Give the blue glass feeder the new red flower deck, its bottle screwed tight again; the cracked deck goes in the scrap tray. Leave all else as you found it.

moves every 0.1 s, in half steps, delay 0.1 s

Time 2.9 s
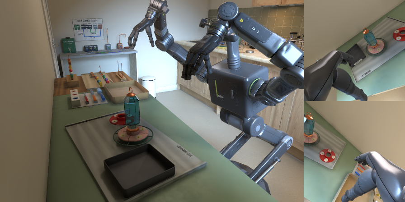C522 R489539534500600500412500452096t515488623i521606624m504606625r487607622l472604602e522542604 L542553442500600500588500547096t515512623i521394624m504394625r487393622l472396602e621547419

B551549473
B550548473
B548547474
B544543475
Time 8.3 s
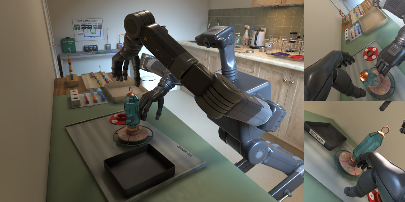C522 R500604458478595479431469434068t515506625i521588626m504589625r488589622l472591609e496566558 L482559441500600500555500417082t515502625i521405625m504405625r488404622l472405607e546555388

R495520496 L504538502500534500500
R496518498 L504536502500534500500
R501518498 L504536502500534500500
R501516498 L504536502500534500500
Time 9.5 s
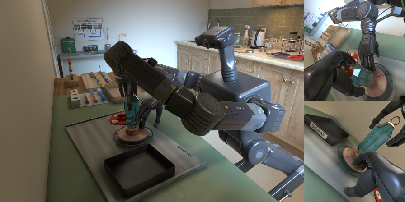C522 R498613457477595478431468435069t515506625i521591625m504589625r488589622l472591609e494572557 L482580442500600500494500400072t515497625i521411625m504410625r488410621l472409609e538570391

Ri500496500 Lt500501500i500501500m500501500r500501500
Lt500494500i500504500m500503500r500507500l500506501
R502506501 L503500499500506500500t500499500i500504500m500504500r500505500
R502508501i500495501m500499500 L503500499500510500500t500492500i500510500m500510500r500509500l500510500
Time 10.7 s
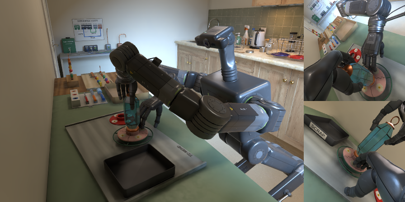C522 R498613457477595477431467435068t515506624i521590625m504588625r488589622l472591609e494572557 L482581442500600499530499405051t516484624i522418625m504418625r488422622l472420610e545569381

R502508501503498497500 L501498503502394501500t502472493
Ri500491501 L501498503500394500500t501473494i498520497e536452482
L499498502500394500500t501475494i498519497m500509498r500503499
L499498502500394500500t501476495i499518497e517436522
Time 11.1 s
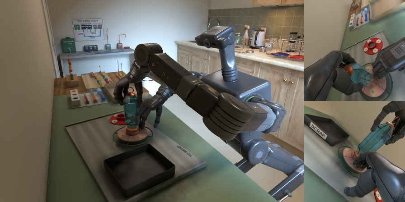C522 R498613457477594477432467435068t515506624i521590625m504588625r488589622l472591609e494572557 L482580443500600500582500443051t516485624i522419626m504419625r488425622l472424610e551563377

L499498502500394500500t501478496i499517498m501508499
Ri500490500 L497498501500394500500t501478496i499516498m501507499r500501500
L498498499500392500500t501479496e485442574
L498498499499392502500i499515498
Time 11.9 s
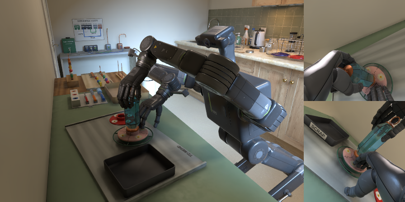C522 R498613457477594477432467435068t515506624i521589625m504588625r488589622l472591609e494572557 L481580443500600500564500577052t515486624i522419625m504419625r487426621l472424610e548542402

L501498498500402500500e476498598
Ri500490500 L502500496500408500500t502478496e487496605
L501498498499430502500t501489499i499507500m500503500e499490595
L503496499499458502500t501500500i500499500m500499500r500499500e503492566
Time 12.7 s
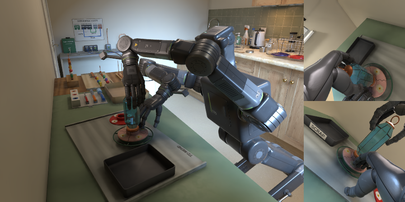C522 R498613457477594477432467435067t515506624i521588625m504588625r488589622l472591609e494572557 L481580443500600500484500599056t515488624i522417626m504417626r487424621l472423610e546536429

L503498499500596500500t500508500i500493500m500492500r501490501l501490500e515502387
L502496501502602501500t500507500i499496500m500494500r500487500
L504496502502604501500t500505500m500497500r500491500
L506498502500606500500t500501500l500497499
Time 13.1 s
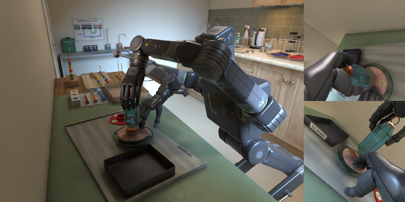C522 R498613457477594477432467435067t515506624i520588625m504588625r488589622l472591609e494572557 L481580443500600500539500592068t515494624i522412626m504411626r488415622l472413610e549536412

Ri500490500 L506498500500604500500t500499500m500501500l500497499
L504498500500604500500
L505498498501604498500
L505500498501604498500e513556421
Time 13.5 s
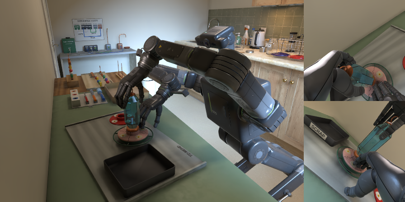C522 R498613457477594477432467435067t515506624i521588625m504588625r488589622l472591609e494572558 L481580443500600499591500542069t515495624i521412626m504411626r487412622l473409609e554540392

L505500498503604499500
Ri501491500 L504500500502604501500
L503500497503604499500e483566467
L502500496501604498500
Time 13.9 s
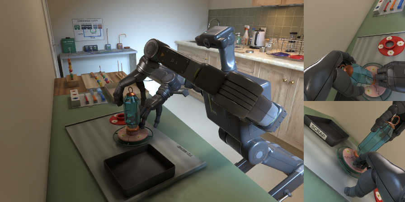C522 R498613457477594477432467435067t515506624i521588625m504588625r488589622l472591609e494572558 L482580443500600499596500471069t515495624i521412626m504411626r487412622l473409609e556553379

L502498496501606498500
L503500499500606500500
L501500498500604500500e446534547
L501500498500604500500i500499500r500501500l500501500e444512566
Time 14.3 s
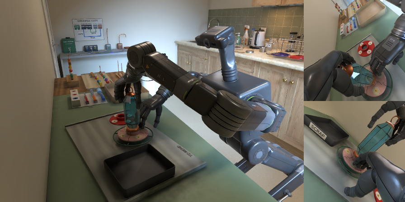C522 R497613457476594477432467435067t515506624i521588625m504588625r488589622l472591609e494572558 L482580442500600500551500414069t515495624i521412626m504411626r487412622l473409609e549564379

L503498499500582500500t500494500i500505500m500506500r500506500l500507501
L502500501500550500500t500488500i500511500m500512500r500512500l500512501
L503498499500520500500t500488500m500512500l500506500
Lt500497500i500500499m500501500r500504500l500503500
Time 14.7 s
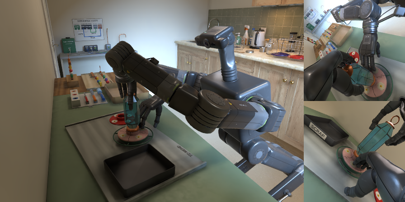C522 R497613457477594477432467435067t515506624i522588625m504588625r488589622l472591609e494572558 L482580442500600500495500400056t515489625i521418626m504418626r487420622l473418610e540566390

Lt501486499i500504500m501502499
Lt502474496i500510499m501505498
Ri499492501 Lt502469494i500515499m501508498
L502498501500492500500t502471494i499515498m500509498
L501498503498456499500t502469492i499519497m500514497r500503500l500504500e528494464
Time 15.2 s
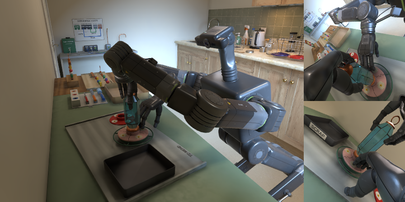C522 R498613457477594477432467435067t515506624i521588625m504588625r488589622l472591609e494572558 L482580442500600500495500400054t515486625i522418626m504417626r487421622l473419610e540566390

Ri500492500 L501498503498418499500
L504498502499396502500e561476432
L503496503501394503500
L501496503501394503500t502471494i499517498m501512498e555446471
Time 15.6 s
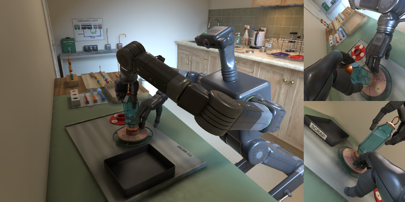C522 R498613457477594477432467435067t515506624i520588626m504588625r488589622l472591609e494572558 L482580442500600499541499409053t515486624i522418625m503418625r487424622l473423610e548563381

Ri501492500 L498498504500394500500t502473494
L499498502500394500500t502474495i499515498m501511498
L498498504500394500500t502476495i499514498m501510498
L497498501500394500500t502477495e508430553
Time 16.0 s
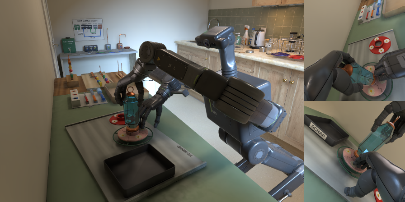C522 R498613457477594477432467435067t515506624i521588625m504588625r488589622l472591609e494573558 L482580443500600500592500460053t515486624i522418625m504418625r487424622l473423610e557552378

L497498501499392502500t501477496i499513499
L497496501499394502500
L496496498500392500500t501475496e480454596
L496498498500392500500
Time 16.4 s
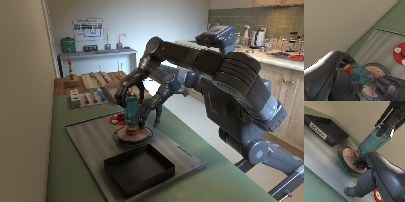C522 R498613457477594477432467435067t515506624i521589625m504588625r488589622l472591609e494572558 L482580443500600500595500533054t515487624i522419625m504418625r487424622l473423610e557539391

L499498497500394500500t502473495i499513498
L499496497500394500500e462496601
L499496497500396500500e453518591
L500498496500400500500
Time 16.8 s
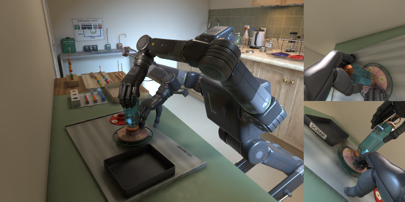C522 R497613457477594477432467435068t515506624i521589625m504588625r488589622l472591609e494572557 L481580443500600500548500588053t514488624i522420625m504419625r487424622l473423610e551534410

Ri500490500 L502500496500410500500t504474495i499512498e472516592
L502498496500430500500t502487499i499505500m500504500e495498591
L501496498500458500500t501500500i500499500m500499500e503496566
Lt500501500i500499500m500499500r500499500l500499500
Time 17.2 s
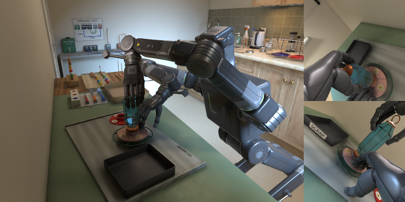C522 R497613457477594477432467435068t515506624i521589625m504588625r488589622l472591609e494572557 L481580443500600499487501599054t514487624i522419625m504418625r487424622l473423610e545537428

L503498497500504500500t500502500i500499500m500499500r500498500l500498500
L503500499500536500500t500502500i500498500m500498500r500497500l500497500e506494464
Ri500491501 L504500502501572498500t500503500i500497500m500497500r500496500l500496500e507498416
L504498502503596499500t501506500i500494500m500493500r500489500l500492500e513500391
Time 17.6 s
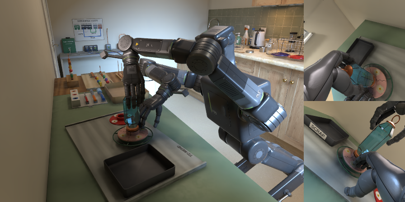C522 R498613457477594477432467435067t515506624i521588625m504588625r488589622l472591609e494572557 L481580443500600499497501600059t514491624i522417625m504416626r487422622l473421610e547536423

L504496502502602501500t501505500r500490500l500492500
L506498502500604500500t501503500m500497500
L506498502500604500500m500501500l501498500
L504498500502604501500t500499500l500498499
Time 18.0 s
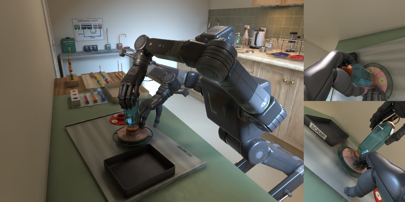C522 R498613457477594477432467435067t515506624i521588626m504588625r488589622l472591609e494572558 L481580443500600499563500577070t515496624i522412626m504410626r487412622l472412610e552536403

L505500498503602499500
L505500498501602498500
Ri500492500 L505500498500604500500
L503500497502604501500e506562433
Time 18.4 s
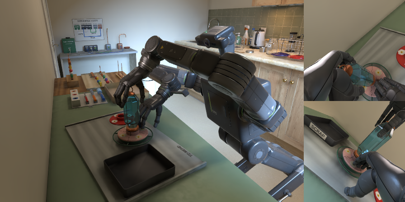C522 R498613457476594477432467435067t515506624i521588626m504588625r488589622l472591609e494572558 L482580443500600499597500524068t515495624i522412626m504412626r487411622l473413610e555542388

L503500497503604499500
L503498497501604498500
L503498497501604498500
L502500496501604498500e460556507
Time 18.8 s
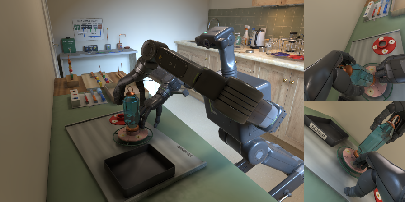C522 R498613457477594477432467435067t515506624i521588626m504588625r488589622l472591609e494573558 L482579443500600499588500453068t515495624i522412626m504412626r487411622l473413610e555555378

L501500498501604498500
Ri501493500 L501500498500604500500
L501502498500606500500e448516563
L501500498500584500500t500494500i499506500m500506500r500506500l499502499
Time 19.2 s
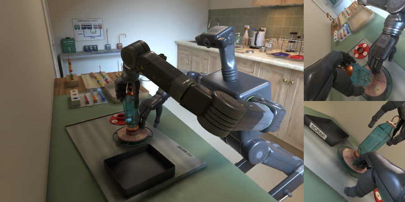C522 R498613457476594477432467435067t515506624i521588626m504588625r488589622l472591609e494572558 L482579442500600500535500406068t515495624i522412626m504412626r487411622l473413610e546565382

L502496501500550500500t500489500i499511500m500512500r500512500l499508499
L503498499500520500500t500488500i500512500
Ri500493500 Lt500496500i500501500m500500499r500504500l500502499
Lt501485498i500504499m501502498l500498500
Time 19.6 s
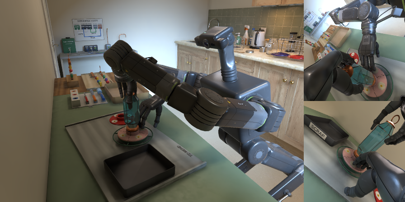C522 R497613457477594477432467435067t515506624i521588625m504588625r488589622l472591609e494572558 L482580442500600500494500400055t515488625i521420626m503418626r487421622l472420609e540565390

Lt502474495i500510499m501506498
L503498499t502471494i500514498m501509498
Lt502470493i499519497m500514498r500501500l500501500
Lm500515498r500504500l500505500
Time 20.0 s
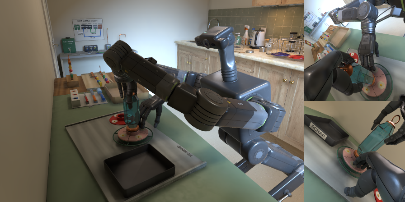C522 R498613457477594477432467435067t515506624i521588625m504588625r488589622l472591609e494572558 L482580442500600500494500400053t515485624i521419625m504416625r487421622l472419609e540565390

hold
L504496502
Lt502472494i500517498m501512498
Lt502473494i500516498
Lt502475495i500515498m501511498
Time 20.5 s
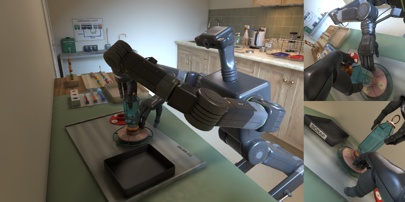C522 R498613457477594477432467435067t515506624i521588625m504588625r488589622l472591609e494572558 L482580442500600500494500400052t515486624i521420625m503417626r487425622l472423609e540565390

Ri500494501 Lt502476495i499514498
L502498501500490500500t502477496i499513498
L502498501500454500500t502478496m501510498
L502498501500418500500e548488438
L504496502499398502500i500512499
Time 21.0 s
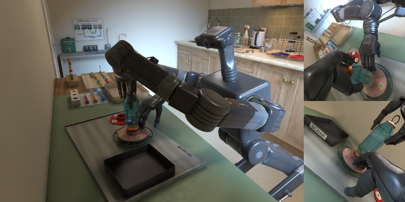C522 R498613457477594477432467435067t515506624i521588626m504588625r488589622l472591609e494572558 L482580442500600500515499401053t515486624i521420625m504418625r487425622l472423609e545564384

L504496502499396502500
L503496503502394501500e553448472
L500498504502394501500
Ri500494500 L500498504499394502500
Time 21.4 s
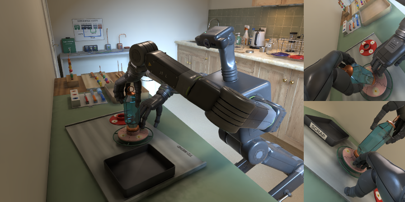C522 R498613457477594477432467435067t515506624i521588626m504588625r488589622l472591609e495572558 L482579443500600500577499436053t515486624i521420626m504417625r487425622l472423609e555555377

L498498504499392502500
L498498504500392500500e511426557
L497498501500394500500
Ri500495500 L497498501498394499500t503477496i499513498
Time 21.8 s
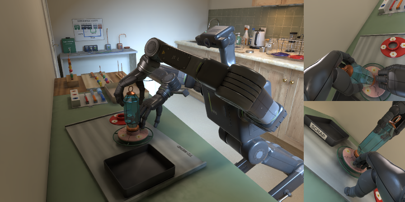C522 R498613457477594477432467435067t515506624i521588625m504588625r488589622l472591609e494572558 L482579443500600501600500496053t514486624i521420626m504417625r487425622l472423609e558545383

L497498501498392499500e479452597
L497496501497392501500
L499496502497392501500t504476495m500511498
Ri501494501 L498496499498392499500e462496606
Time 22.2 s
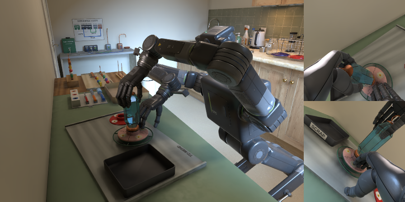C522 R498613457477594477432467435067t515506624i521588625m504588625r488589622l472591609e494572558 L481579443500600501576500564053t514486624i521420625m504417625r487425622l472423609e555534401

L499496497500394500500e452518595
L501496498498404499500t503475495i500514498
L502498496498412499500t502475495e470518592
L503498499498430499500t501487498i500507499m500506499e492502592
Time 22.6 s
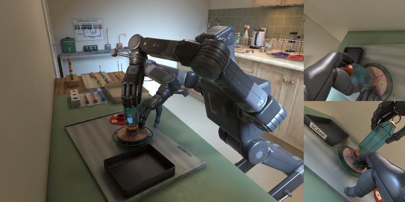C522 R498613457477594477432467435068t515506624i521589625m504588625r488589622l472591609e494572558 L481579443500600500515500599053t515486624i521419625m504417625r487425622l472423609e546537419

L503496499500456500500t500499500i499500500m500500501e502496568
Ri500493500 Lt500501500i499499500m500499500r500499500l500499500
Ri500492500 L503496497500502500500t500502500i500499500m500499500r500498500l500498500
L503498499500530500500t500502500i500498500m500498499r500497500l500497500e507494468
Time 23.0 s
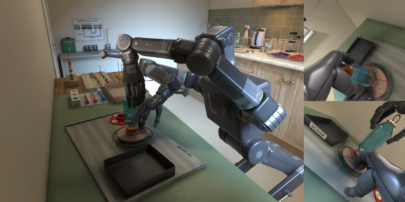C522 R498613457477594477432467435068t515506624i521589626m504588625r488589622l472591609e494572557 L481579443500600500481500598056t515487624i521418625m504416626r487425622l472423609e546536432

Ri500492500 L502500501500568500500t500502500i500497500m500497500r500496500l500496500e509496421
L503498499500594500500t500508500i500493500m500494500r500488500l500489500e515498391
L504496500500604500500t500507500i500493500m500496500l500489499
L506496502500604500500t500505500i500496500m500499500
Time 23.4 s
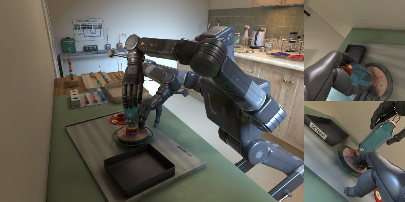C522 R498613457477594477432467435067t515506624i521589625m504588625r488589622l472591609e494572557 L481579443500600500529500596066t515492624i521412625m504411626r487416622l472414610e550535414

Ri500492501 L506498502500604500500t500501500i500501500
L504498500502604501500
L505500498503604499500
L505500498503602499500
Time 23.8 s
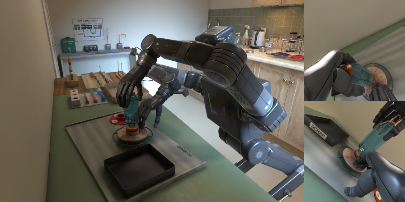C522 R498613457477594477432467435068t515506624i521589625m504588625r488589622l472591609e494572558 L481579443500600499581500558069t515495624i521411625m504411626r487411622l472409608e554537398

L503500497500604500500
L503500497500602500500e506560433
L503500497501602498500
L503498497501604498500
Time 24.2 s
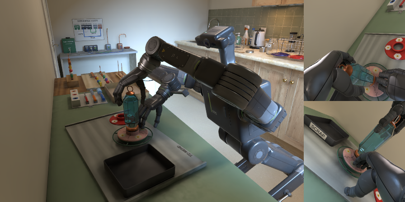C522 R498613457477594477432467435067t515506624i521588626m504588625r488589622l472591609e494572558 L482579443500600499599500489069t515495624i521412625m504411626r487411622l472409608e557548382

L503500497503604499500
L502500496501604498500e462558504
L501500498501604498500
Ri500492500 L501498498500606500500
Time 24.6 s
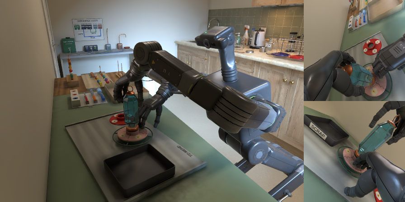C522 R498613457477594477432467435067t515506624i521588626m504588625r488589622l472591609e494572558 L482579442500600499568500426069t515495624i521412625m504411626r487411622l472409608e552561378

L501502498500604500500e443518563
L501500498500586500500t500494500i500505500m500506500r500505500l500508501
L502498501500554500500t500489500i500511500m500511500r500511500
Ri500492500 L503498499500524500500t500488500i500512500m500512500r500512500l500507501
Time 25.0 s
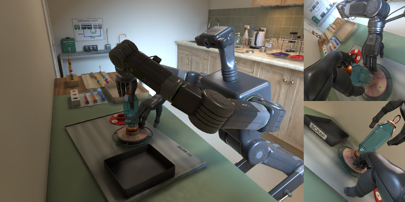C522 R498613457477594477432467435067t515506624i521588625m504588625r488589622l472591609e494572558 L482579442500600500505500400067t515494624i521413625m504412626r487412622l472411609e541565388

Lt500493500i500503500m500501499r500505500l500503500
Lt501484498i500507499m501501499
Lt502472494i500514498m501505498
L503498499t502471494i500516498m501507499
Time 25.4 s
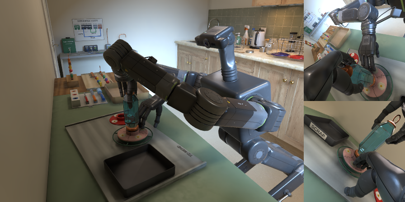C522 R498613457477594477432467435067t515506624i521589625m504588625r488589622l472591609e494572558 L482579442500600500494500400054t515487625i521417625m504418625r487422622l472419609e540565391

L502498501500494500500t502470493i499521497m500512498r500501500l500502500e507496494
L502498501500458500500r500504500l500505500e526492463
Ri501492500 L503498503500420500500t502471493
L504498502499398502500t502472493i499519497m500510498
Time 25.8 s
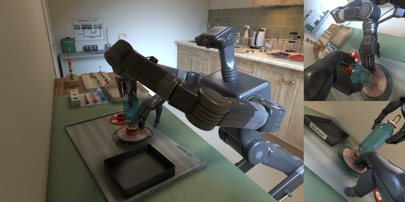C522 R498613457477594477432467435067t515506624i521588625m504588625r488589622l472591609e494572557 L482579442500600500504500400052t515485624i521418625m504419625r487422622l472421609e542564388

L502498501499394502500t502474494i499518497e557462452
L501498503500392500500t502475495i499517498
L501498503502392501500t502477495m501509498
Ri500491500 L499498502499392502500i499516498e536432513
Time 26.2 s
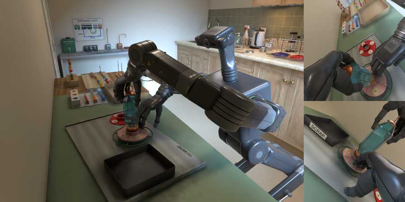C522 R498613457477594477432467435067t515506624i521589625m504588625r488589622l472591609e494572558 L482579443500600499569499428052t515485624i521418625m503419625r487425622l472423609e553558378

L499498502499394502500t502479496i499515498
L499498502499392502500
L497498501500392500500e500432572
L497498501500392500500m500508499
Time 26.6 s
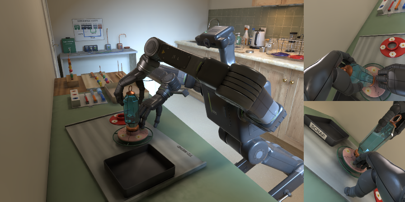C522 R498613457477594477432467435067t515506624i521588625m504588625r488589622l472591609e494572558 L482579443500600500600500504052t515485624i521418625m504419625r487425622l472423609e558541387

L498498499498392499500
Ri500492501 L498498499497392501500e474464604
L498498499498392499500
L501498498500392500500
